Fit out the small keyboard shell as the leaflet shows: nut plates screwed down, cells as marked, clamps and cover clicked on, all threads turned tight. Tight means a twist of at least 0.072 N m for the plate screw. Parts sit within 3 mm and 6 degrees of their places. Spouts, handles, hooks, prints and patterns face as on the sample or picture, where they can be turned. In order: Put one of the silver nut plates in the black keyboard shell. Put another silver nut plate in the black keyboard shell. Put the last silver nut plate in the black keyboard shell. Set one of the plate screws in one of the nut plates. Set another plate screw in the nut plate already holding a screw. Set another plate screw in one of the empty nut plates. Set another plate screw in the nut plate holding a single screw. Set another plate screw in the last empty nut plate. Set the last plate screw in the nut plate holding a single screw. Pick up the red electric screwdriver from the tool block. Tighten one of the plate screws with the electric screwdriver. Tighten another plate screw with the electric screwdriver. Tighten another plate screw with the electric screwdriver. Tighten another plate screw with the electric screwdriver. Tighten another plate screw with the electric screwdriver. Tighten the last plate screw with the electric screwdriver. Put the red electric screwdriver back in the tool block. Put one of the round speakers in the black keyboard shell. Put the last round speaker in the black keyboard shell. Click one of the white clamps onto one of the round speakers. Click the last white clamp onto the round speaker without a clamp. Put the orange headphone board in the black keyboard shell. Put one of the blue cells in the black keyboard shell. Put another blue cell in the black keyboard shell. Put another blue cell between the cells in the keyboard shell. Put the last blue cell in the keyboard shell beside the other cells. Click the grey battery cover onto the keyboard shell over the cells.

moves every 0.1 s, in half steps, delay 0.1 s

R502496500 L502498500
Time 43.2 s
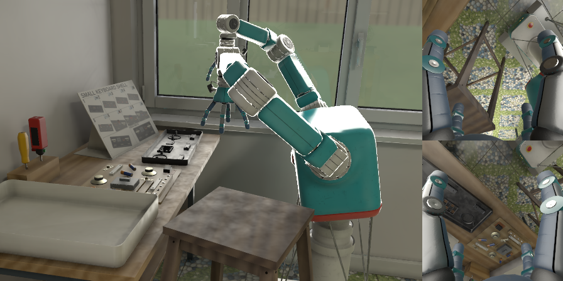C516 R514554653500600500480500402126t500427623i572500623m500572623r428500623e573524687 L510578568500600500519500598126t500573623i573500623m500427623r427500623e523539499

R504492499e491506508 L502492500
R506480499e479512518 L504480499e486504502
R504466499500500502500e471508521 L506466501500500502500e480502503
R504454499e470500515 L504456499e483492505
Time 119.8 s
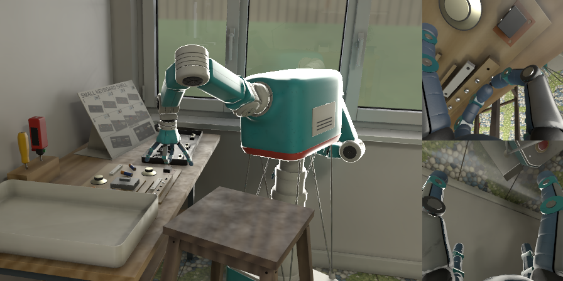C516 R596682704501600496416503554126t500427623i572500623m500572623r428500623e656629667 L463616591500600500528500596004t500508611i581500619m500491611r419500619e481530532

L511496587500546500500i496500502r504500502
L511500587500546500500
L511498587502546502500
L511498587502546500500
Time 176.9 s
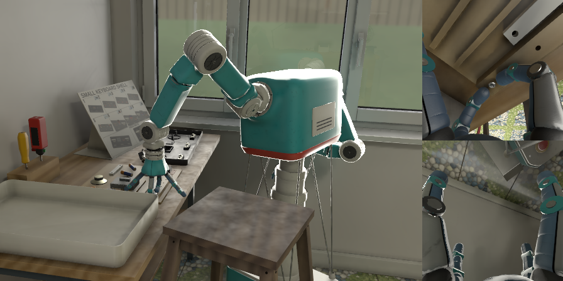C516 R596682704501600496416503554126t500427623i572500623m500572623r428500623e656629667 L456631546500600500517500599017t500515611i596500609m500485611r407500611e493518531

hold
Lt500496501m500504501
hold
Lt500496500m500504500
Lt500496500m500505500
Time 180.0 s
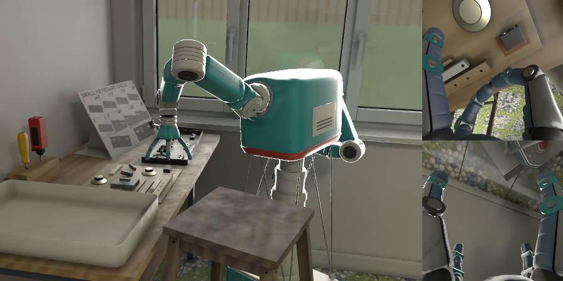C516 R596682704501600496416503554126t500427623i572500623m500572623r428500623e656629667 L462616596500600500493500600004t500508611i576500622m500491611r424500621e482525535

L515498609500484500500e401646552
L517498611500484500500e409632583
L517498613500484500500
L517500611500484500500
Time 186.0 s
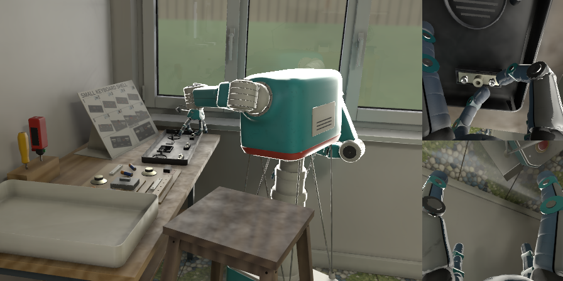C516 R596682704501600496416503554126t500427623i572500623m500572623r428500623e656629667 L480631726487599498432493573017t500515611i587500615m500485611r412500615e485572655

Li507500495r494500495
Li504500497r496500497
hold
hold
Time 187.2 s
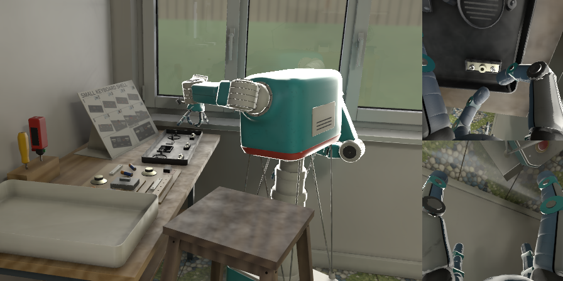C516 R596682704501600496416503554126t500427623i572500623m500572623r428500623e656629667 L480621726488599498432493573017t500515611i596500608m500485611r404500609e484566655

hold
Lt500507506i497500503m500493506r503500503
Lt500524513i489500508m500475514r510500508
Lt500544513i482500512m500459514r518500512
Lt500545505i480500511m500452505r520500511
Lt500534498i486500507m500464498r515500507
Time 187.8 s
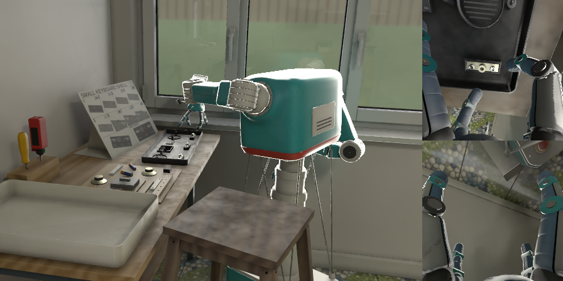C516 R596682704501600496416503554126t500427623i572500623m500572623r428500623e656629667 L480621726487599498432493573063t500539625i587500616m500463625r413500616e484566655

Lt500517497
Lm500492498
Lr501500501
L500494498t500495500i494500501m500504500r506500501
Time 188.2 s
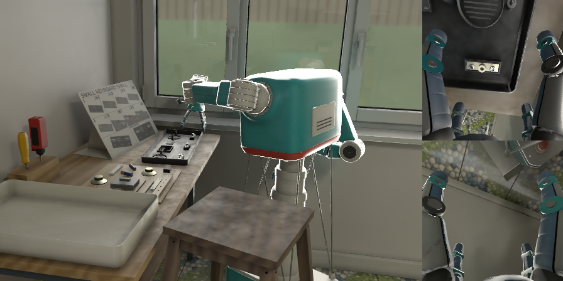C516 R596682704501600496416503554126t500427623i572500623m500572623r428500623e656629667 L480621726488599498432493573126t500573623i573500623m500428623r427500623e484566655

L500474498500500498500t500487500i487500500m500512500r513500500
L500450500499500496500i488500500m500512500r512500500
L500424500501500496500t500491499i489500499m500511499r510500499
L500404498501500494500t500494500i489500500m500511500r511500500
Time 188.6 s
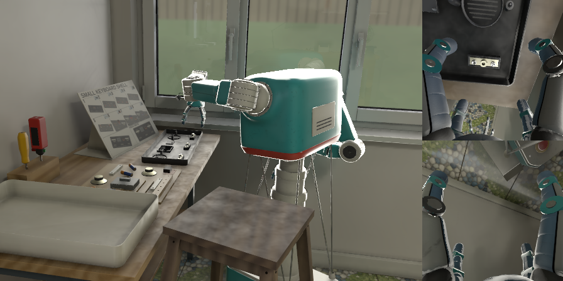C516 R596682704501600496416503554126t500427623i572500623m500572623r428500623e656629667 L480611726490599498432495573105t500560623i559500623m500441623r441500623e483561655

L500394498501500494500t500495500i488500500m500511500r512500500
L500394500501498494500t500495500i488500500m500512500r512500500
L500394500501500492500t500494500i488500500m500512500r512500500
L500392498503500491500t500493500i488500500m500512500r512500500
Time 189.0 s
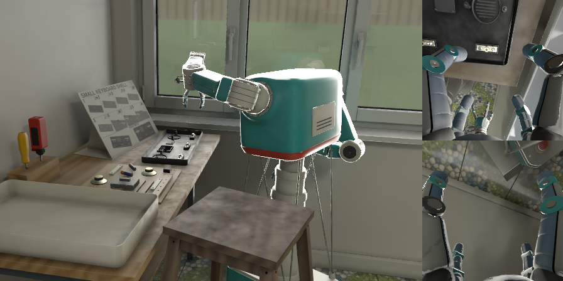C516 R596682704501600496416503554126t500427623i572500623m500572623r428500623e656629667 L480591726494600499432497573088t500554623i547500623m500453623r453500623e483552655

L497394494503498493500t500491500i490500500m500511500r511500500
L493402485501492494500t500491500i495500500m500505500r505500500
L485436460501482496500t500491500i496500500m500504500r504500500
L473468436500472498500t500499500e421494441
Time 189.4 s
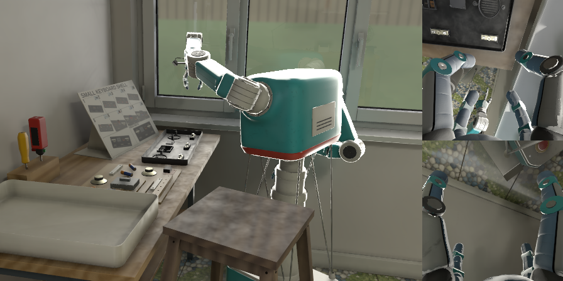C516 R596682704501600496416503554126t500427623i572500623m500572623r428500623e656629667 L479570723500600500429500570067t500543623i537500623m500463623r463500623e487539656

L463492417500466500500t500496499i491500498m500509498r509500498e405494419
L467498412500464500500t500495500i499500500m500501500r501500500e413482409
L468498408500462498500e428466403
L466502408498462498500t500499500i502500500m500498500r498500500e445466404
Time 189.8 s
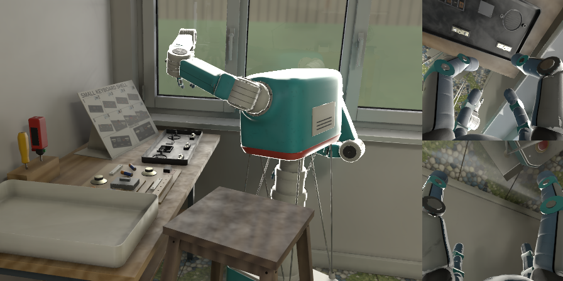C516 R596682704501600496416503554126t500427623i572500623m500572623r428500623e656629667 L471569703500600501412499547057t500537623i533500623m500467623r467500623e465534634

L464502411498462498500t500498500i502500500m500499500r498500500e454478409
L464498411500462500500m500499500e458492408
L464498411500462500500
L464498411500462500500
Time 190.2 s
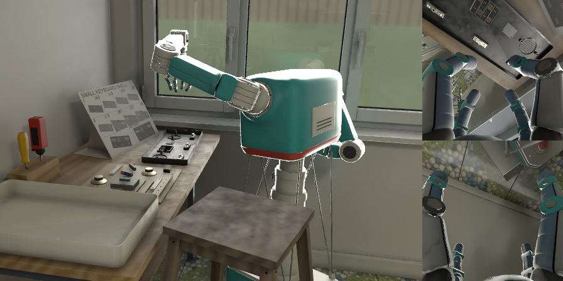C516 R596682704501600496416503554126t500427623i572500623m500572623r428500623e656629667 L464569686500600501403500523056t500535623i534500623m500466623r466500623e458532619

L464500411500462500500
L464500409500462498500
L464500409498460498500
L464500411498462500500
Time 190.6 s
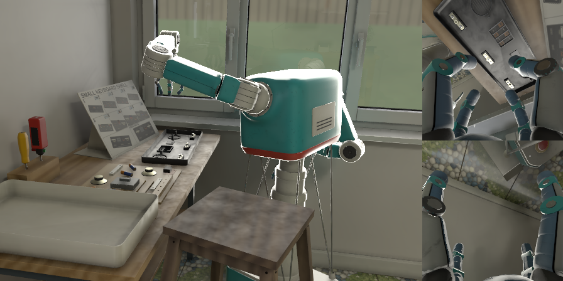C516 R596682704501600496416503554126t500427623i572500623m500572623r428500623e656629667 L455570664500600500400500490056t500535623i535500623m500465623r465500623e452532594

L464500411500462500500
L464498409500462500500
L464498411498462500500
L464500411498462500500
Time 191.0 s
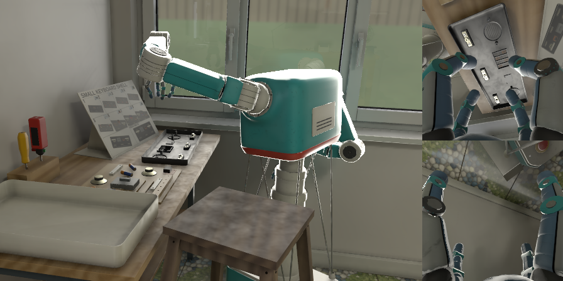C516 R596682704501600496416503554126t500427623i572500623m500572623r428500623e656629667 L448570647500600500406500466056t500535623i535500623m500465623r465500623e452532579

L464500409500462500500
L464500409500462500500
L465500413500462500500
L468500418500464500500
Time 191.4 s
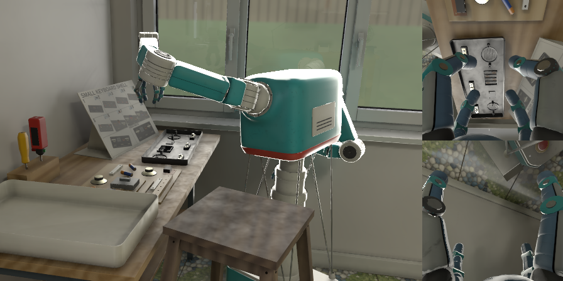C516 R596682704501600496416503554126t500427623i572500623m500572623r428500623e656629667 L440571627500600500420500440056t500535623i535500623m500465623r465500623e457533561

L474498433500472500500
L481498450498480500500
L489498473498488500500
L496498490
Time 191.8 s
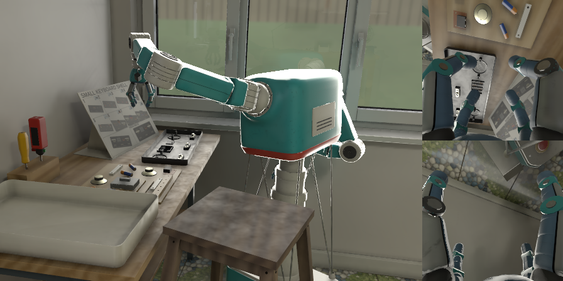C516 R596682704501600496416503554126t500427623i572500623m500572623r428500623e656629667 L435571614500600500433500426056t500535623i535500623m500465623r465500623e462533550

L500498498
L500498500
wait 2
B500500501
B497500509
B492500522
